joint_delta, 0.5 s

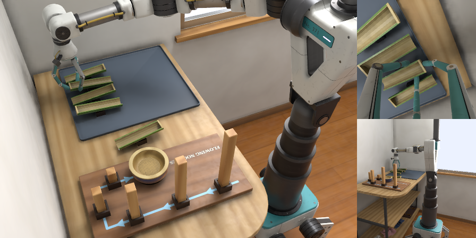R joints 77 46 -75 49 79 -86 63, 676 -546 830, 0 0 -100, 49 -87 0, 43, tips 0 -28 199, 22 13 199, -26 16 199. Torso joints 338. Base. Camera 731 590 1726, -28 -64 -71, -92 40 0

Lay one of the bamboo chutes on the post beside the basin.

R534515513530496450513485t500506499i496498499m507494498 B500500500
